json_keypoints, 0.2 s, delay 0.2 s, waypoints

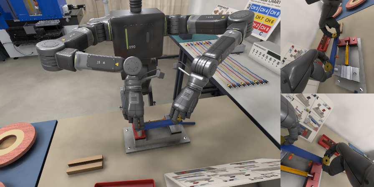R 499 -77 161, 0 0 -100, 99 -16 0, 24, tips 15 27 124, 23 66 125, 6 66 125, -10 43 56, -22 42 51. L 498 85 160, -1 1 -100, -60 80 1, 24, tips 15 -28 124, 23 -67 125, 6 -67 124, -10 -43 56, -22 -42 51. Base. Camera 895 -127 638, -77 11 -63, 17 98 -3
{"right": {"points": [498.8, -78.0, 280.7, 477.2, -73.9, 160.7, 520.7, -81.1, 160.7], "thumb": [15.1, 26.7, 124.2], "index": [23.5, 66.0, 125.3], "middle": [6.3, 65.7, 125.3], "ring": [-9.9, 42.7, 55.9], "little": [-21.8, 41.6, 50.7]}, "left": {"points": [498.8, 84.5, 280.1, 484.4, 103.0, 160.3, 511.1, 67.6, 159.9], "thumb": [14.6, -27.7, 123.9], "index": [23.2, -67.0, 125.0], "middle": [5.7, -67.1, 124.3], "ring": [-10.4, -42.7, 55.9], "little": [-21.8, -41.6, 50.8]}, "base": [0.0, 0.0, 0.000]}

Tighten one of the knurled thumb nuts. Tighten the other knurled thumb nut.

{"right": {"points": [499.8, -77.0, 281.6, 486.7, -70.9, 161.5, 512.9, -84.5, 161.6], "thumb": [16.1, 43.7, 119.2], "index": [22.5, 57.0, 122.3], "middle": [6.3, 57.7, 122.3], "ring": [-10.1, 42.9, 55.8], "little": [-21.0, 40.7, 51.1]}, "left": {"points": [498.2, 84.1, 281.0, 493.7, 98.9, 161.1, 503.2, 70.9, 160.9], "thumb": [14.7, -46.9, 117.8], "index": [22.0, -56.9, 122.3], "middle": [5.5, -59.7, 121.7], "ring": [-10.7, -42.8, 55.6], "little": [-21.1, -40.8, 51.4]}, "base": [-0.6, 0.2, 0.000]}
